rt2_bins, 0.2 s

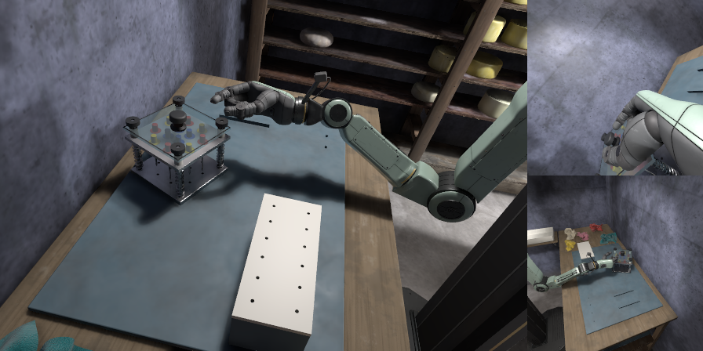R 705 -13 1087, 71 70 0, 70 -71 -8, 22, tips 19 27 149, 20 85 150, 8 52 89, -14 48 79. Base. Camera 547 664 1493, 5 -75 -66, -98 -17 12

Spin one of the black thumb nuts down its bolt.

0 128 128 139 128 128 128 206 128 128 128 128 128 128 128 128 128 128 128 128 128 128 128
